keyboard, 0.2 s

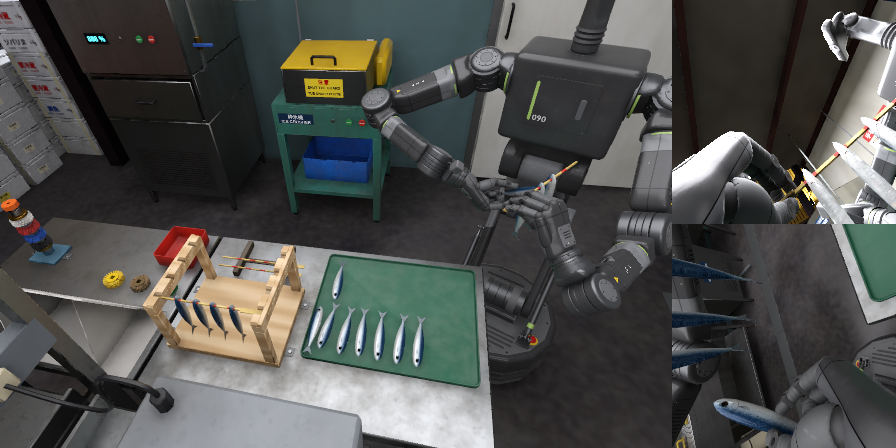R 423 662 800, 100 -3 7, 7 81 -59, 6, tips 16 32 124, 17 62 125, 7 45 63, -10 43 56, -22 42 51. L 350 546 626, -49 17 85, -4 97 -22, 0, tips 15 -40 123, 21 -54 125, 4 -51 125, -13 -48 121, -28 -49 109. Base. Camera 876, -4 68 73, 100 7 0

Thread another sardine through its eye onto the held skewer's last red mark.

R> d38 r21 w12 k3 q6 l9 x6
